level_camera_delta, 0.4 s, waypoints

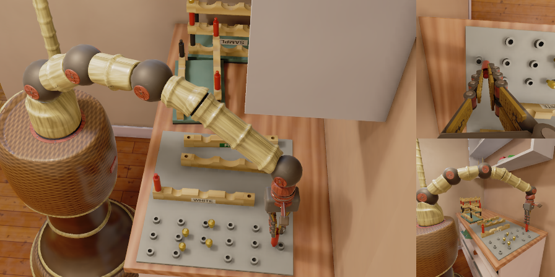R 195 1372 837, 1 100 0, -100 1 -1, 9. Base. Camera 1484, 0 76 65, 100 1 0

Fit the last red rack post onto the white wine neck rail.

R498477504500500500491 B500500500
